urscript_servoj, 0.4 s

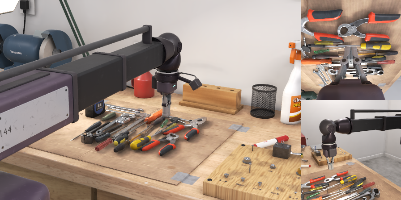R joints -93 180 190 0 -90 92, 7 850 85, 0 0 -100, 2 -100 0, 0. Torso joints 663. Camera 620 -369 558, -46 84 -30, 88 48 1
servoj([-1.6198, 0.180, 0.190, 0.0038, -1.5699, 1.6042])
rq_move(255)
set_torso([0.663])

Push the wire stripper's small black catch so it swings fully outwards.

set_torso([0.630])
